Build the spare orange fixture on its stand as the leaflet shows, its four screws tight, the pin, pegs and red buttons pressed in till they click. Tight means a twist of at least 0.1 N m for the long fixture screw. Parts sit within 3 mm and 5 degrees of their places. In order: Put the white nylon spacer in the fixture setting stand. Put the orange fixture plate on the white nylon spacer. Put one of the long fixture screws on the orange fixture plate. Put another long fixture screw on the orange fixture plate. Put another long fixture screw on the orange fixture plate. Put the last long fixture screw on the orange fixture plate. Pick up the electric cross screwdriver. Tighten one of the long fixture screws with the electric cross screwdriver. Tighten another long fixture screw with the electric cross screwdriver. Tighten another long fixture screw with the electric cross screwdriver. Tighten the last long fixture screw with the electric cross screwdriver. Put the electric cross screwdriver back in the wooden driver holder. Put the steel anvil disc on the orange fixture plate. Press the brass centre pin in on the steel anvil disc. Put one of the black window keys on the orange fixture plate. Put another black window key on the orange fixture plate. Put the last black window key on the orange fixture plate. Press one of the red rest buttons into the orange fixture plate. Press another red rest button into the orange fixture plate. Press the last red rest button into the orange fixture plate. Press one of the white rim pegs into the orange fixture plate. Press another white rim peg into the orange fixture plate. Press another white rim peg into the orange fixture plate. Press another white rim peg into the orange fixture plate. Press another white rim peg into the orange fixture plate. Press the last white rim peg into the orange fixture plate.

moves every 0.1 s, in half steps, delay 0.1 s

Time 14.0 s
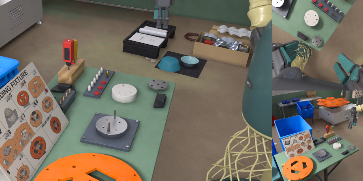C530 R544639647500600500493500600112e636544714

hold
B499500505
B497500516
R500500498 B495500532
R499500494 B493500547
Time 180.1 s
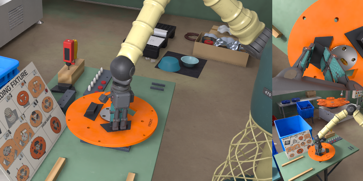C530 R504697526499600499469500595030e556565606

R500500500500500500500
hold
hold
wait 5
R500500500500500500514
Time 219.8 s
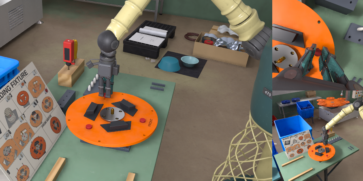C530 R488694576500600500521500598020e559559635

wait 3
R500502498
R498504498
R498508498
R500508498
R500508500
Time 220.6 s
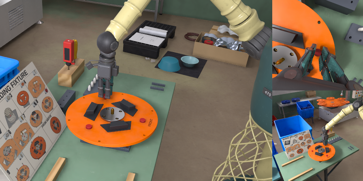C530 R488696576500600500521500598020e558560635

R500508500
R500510500
R500510500
R502510498
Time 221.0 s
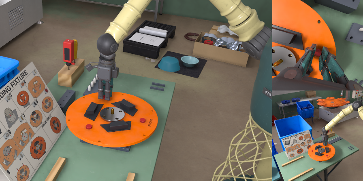C530 R488698576500600500521500598020e558560634

R502510498
R500512500
R500516500
hold
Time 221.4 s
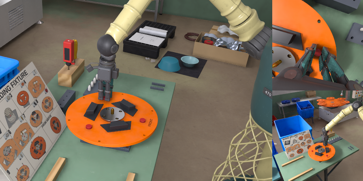C530 R488699576500600500521500598020e557561634

R500516498500500500500
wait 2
R500506498e495504507
R500498498
R500496498
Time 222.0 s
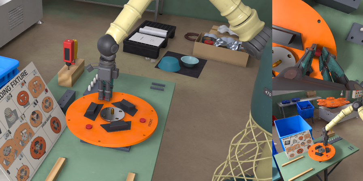C530 R488699576500600500521500598020e557561635

hold
hold
R502498498
hold
hold
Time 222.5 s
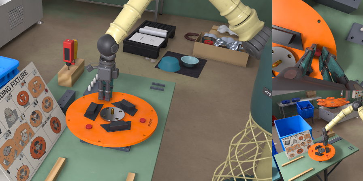C530 R488699576500600500521500598020e557561635

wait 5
R502498500500500500510
R502498500500500500509
hold
R500500500
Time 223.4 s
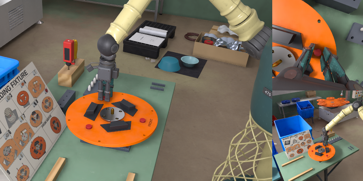C530 R488698576500600500521500598030e557561635

R500498500
R500484500
R500468498
R502458498
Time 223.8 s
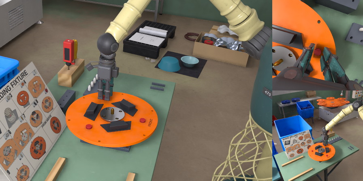C530 R488697576500600500521500598030e558560635

R497460507
R479480544
R460500580e493518559
R449520603e485532571
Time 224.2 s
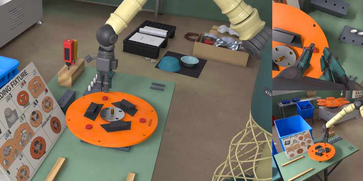C530 R485690582500600500521500598030e560557639

R445530613e483538569
R448536608e481540564
R451538603e482542557
R458538589e483540545
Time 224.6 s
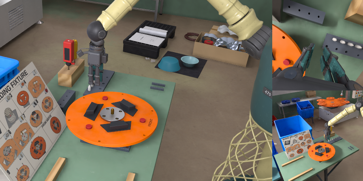C530 R475696603500600499521500598030e557566655

R467538573e487536532
R476534548e488528519
R486530530e488524511
R493524516
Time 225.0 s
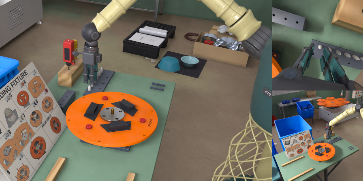C530 R466705620500600499521500598030e553574663

R497516507
R500508500
R502504498
hold
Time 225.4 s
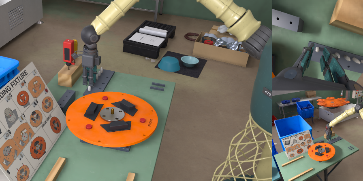C530 R466708622500600500521500598030e552577663

hold
R502502500
R502514498
R502528498
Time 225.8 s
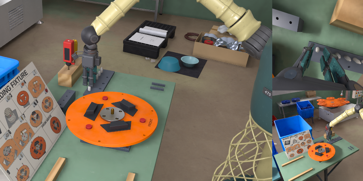C530 R466709622500600500521500598030e552577663

R502536498
R502532498
R502520498
hold
